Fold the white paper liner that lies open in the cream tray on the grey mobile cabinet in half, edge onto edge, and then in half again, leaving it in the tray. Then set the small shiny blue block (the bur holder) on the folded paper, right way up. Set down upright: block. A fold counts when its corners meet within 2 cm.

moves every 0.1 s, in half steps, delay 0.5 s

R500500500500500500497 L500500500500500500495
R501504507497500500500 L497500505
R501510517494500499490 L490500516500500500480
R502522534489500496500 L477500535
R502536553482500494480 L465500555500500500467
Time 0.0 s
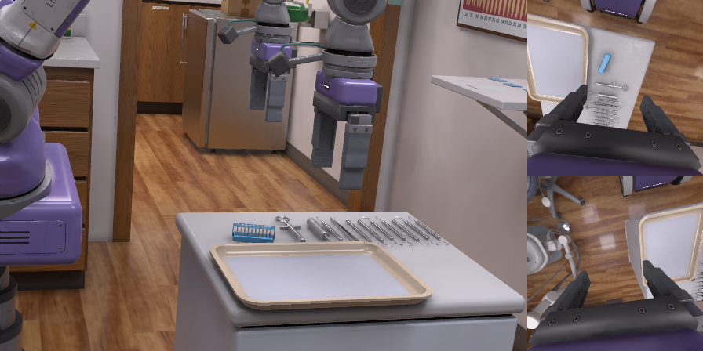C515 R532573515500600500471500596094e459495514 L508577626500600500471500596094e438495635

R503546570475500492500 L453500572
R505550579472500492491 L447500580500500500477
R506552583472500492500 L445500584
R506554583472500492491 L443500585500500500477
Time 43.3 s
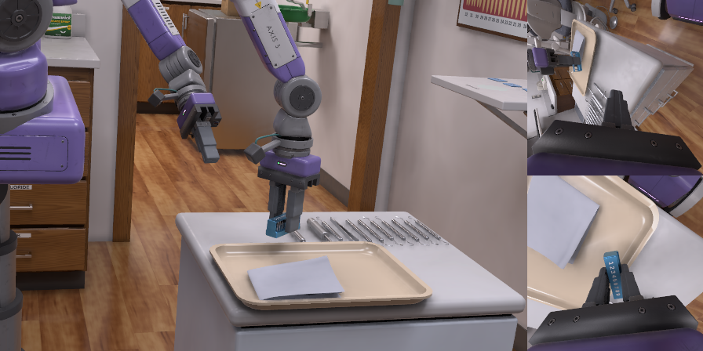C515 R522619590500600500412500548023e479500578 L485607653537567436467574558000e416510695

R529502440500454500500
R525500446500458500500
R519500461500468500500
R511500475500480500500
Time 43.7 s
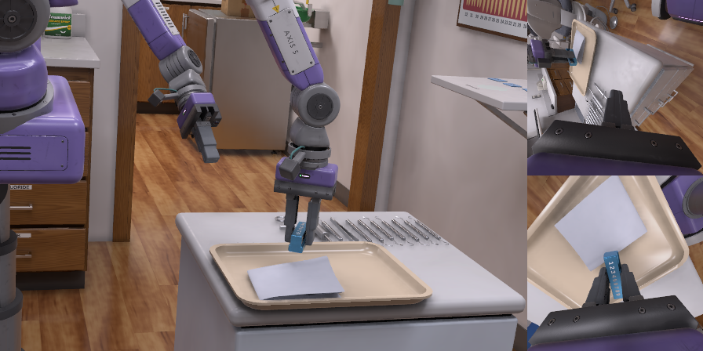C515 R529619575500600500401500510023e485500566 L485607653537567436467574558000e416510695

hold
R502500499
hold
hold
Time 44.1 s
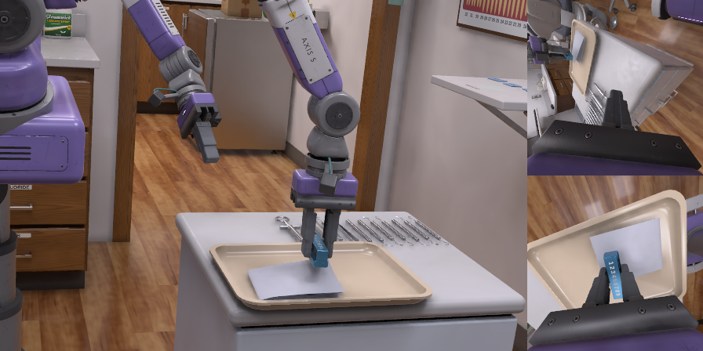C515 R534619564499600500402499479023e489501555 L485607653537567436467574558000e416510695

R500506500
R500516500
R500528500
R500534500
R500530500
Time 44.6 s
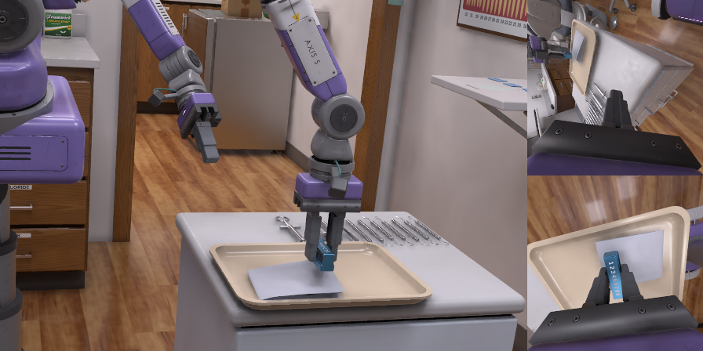C515 R535619562500600500403500476023e490501554 L485607653537567436467574558000e416510695

R500524500502498499500
R500518500
R499514498500500500500
R500508500
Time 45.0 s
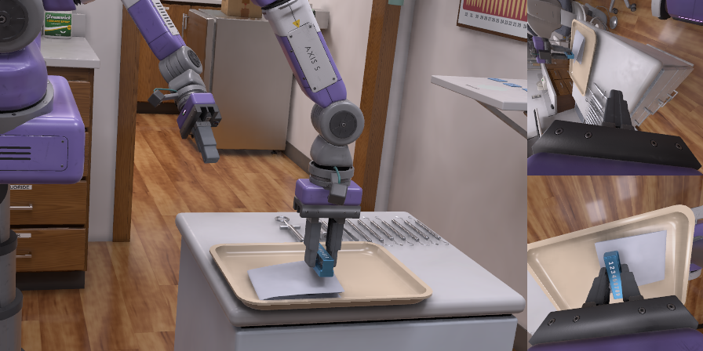C515 R535624562500600500403500476023e491506554 L485607653537567436467574558000e416510695

hold
hold
hold
R500500500500500500516
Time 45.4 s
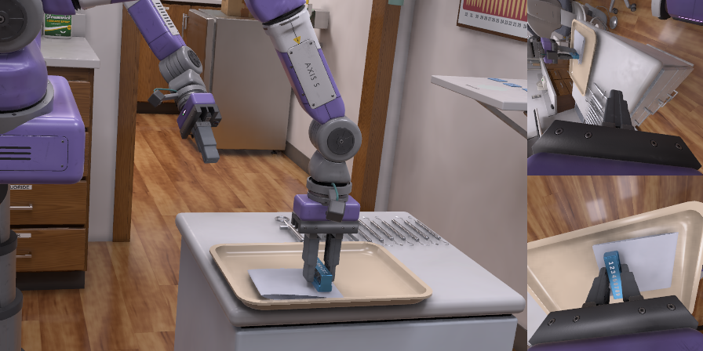C515 R535629562500600500403500475023e492509554 L485607653537567436467574558000e416510695

hold
hold
hold
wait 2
R500492500
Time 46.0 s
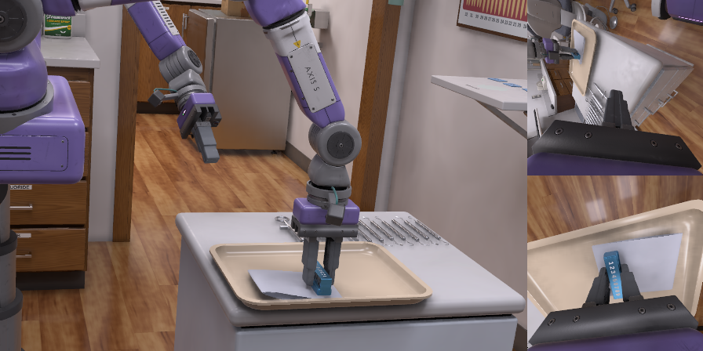C515 R535629562500600500403500475023e492510554 L485607653537567436467574558000e416510695

R500480500
R499460496
R500434490
R500422472500500500507e482436484
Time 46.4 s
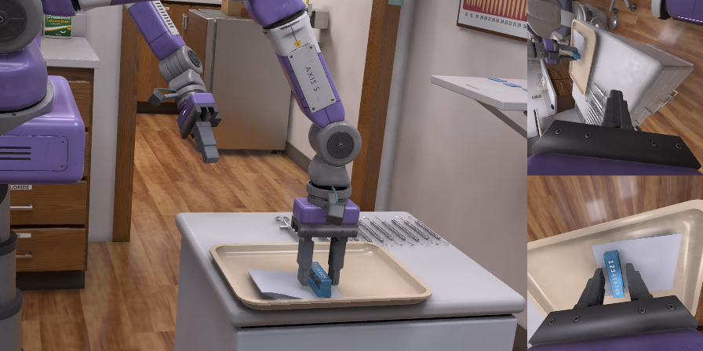C515 R535629562500600500403500475039e492510554 L485607653537567436467574558000e416510695

R498428444
R498436422500500500513
R499442410
R497448412500500500519
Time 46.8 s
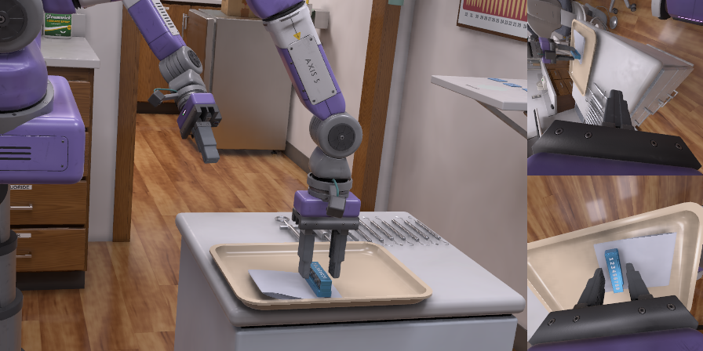C515 R535623562500600500403500476039e490502553 L485607653537567436467574558000e416510695

R496452420
R498462434
R500476456
R499488477
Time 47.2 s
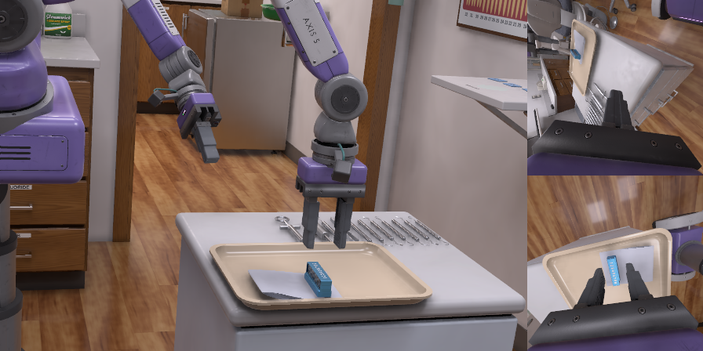C515 R534607549501600500403501476043e486489542 L485607653537567436467574558000e416510695

R501494492
hold
hold
hold
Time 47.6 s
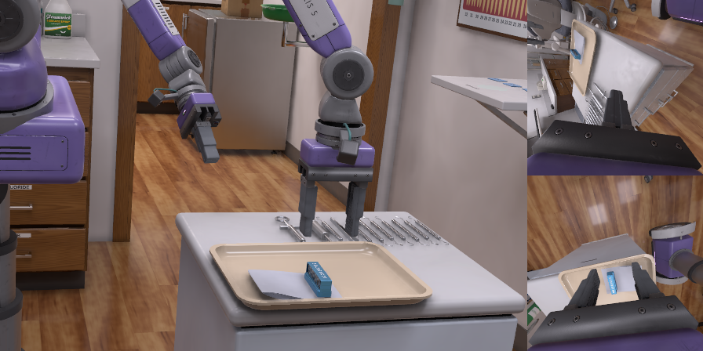C515 R534598533501600500403501475058e483484533 L485607653537567436467574558000e416510695

hold
hold
hold
hold
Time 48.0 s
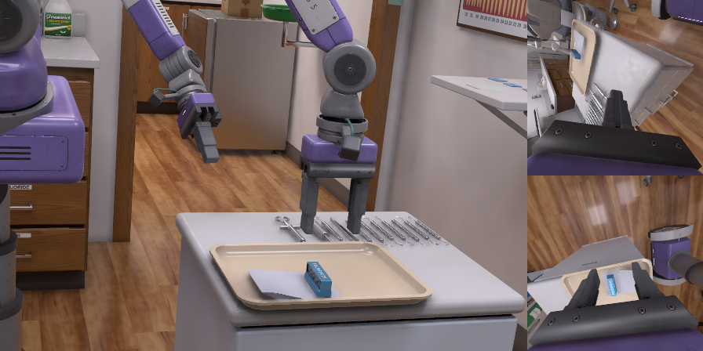C515 R534597531500600500403501476058e482483532 L485607653537567436467574558000e416510695

hold
hold
hold
hold
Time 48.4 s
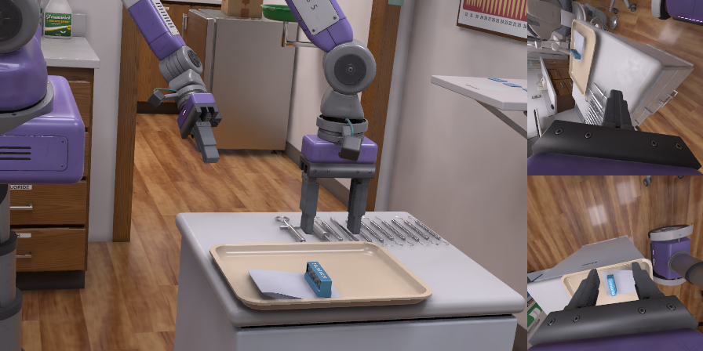C515 R534597531500600500403500476058e483483532 L485607653537567436467574558000e416510695

hold
hold
hold
hold
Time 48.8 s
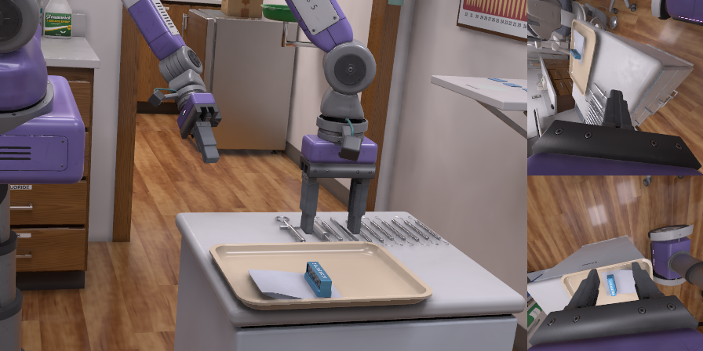C515 R534597531500600500403500475058e483483532 L485607653537567436467574558000e416510695

done
